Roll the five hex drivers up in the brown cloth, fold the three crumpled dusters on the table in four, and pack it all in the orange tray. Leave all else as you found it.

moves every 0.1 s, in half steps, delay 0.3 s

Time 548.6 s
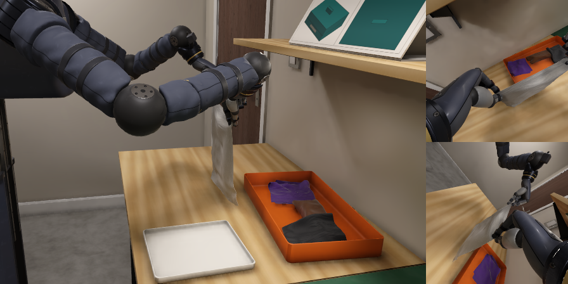C516 R514567523508595531457476587000t506546623i517548625m507546563r490543556l478542551e469539433 L500561577500595470402493480000t514459625i517449626m507455563r490457556l478458551e422544640

R470520492 L470520496
R468522492 L470520494
R469520490 L468522494
R471520490 L470522494
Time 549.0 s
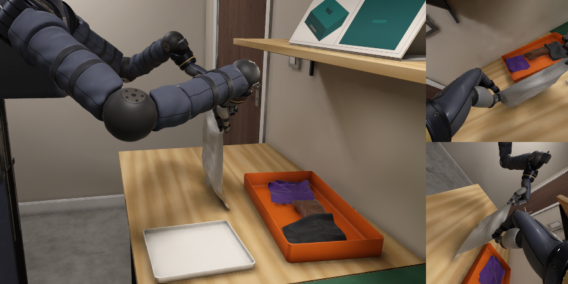C516 R508571522508595531457476587000t506546623i517548625m507546563r490543556l478542551e465541429 L494566575500595470402493480000t514459625i517449626m507455563r490457556l478458551e418547641

R470522492 L470522494
R472524492 L472522494
R472524492 L472522496
R472524492 L472524496
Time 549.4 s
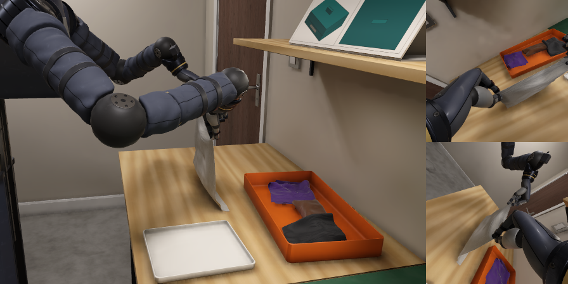C516 R501575520509595531457476587000t506546623i517548625m507546563r490543556l478542551e461542425 L488570574500595470402493480000t514459625i517449626m507455563r490457556l478458551e413549642

R472526494 L472526496
R474526492 L474526494
R474526492 L474526494
R474526492 L474526496
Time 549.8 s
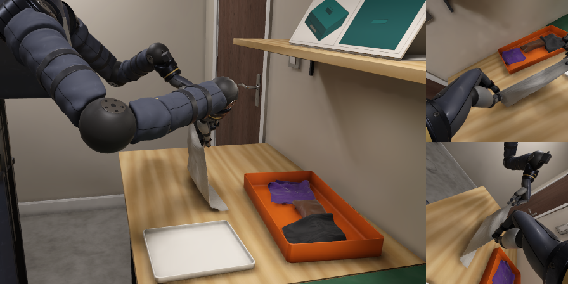C516 R496580519508595531457476587000t506546623i517548625m507546563r490543556l478542551e457544422 L482575572500595470402493480000t514459625i517449626m507455563r490457556l478458551e408551643

R474526494 L474528496
R474526492 L474526496
R476528492 L476528496
R478526494 L478526496
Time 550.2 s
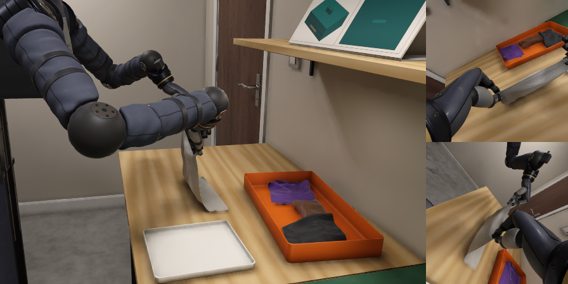C516 R490586517508595531457476587000t506546623i517548625m507546563r490543556l478542551e453545419 L477580571500595470402493480000t514459625i517449626m507455563r490457556l478458551e404553643

R480524495 L480524497e484500505
R484520495 L482522497
R486518495 L484518497
R488514495 L488514499
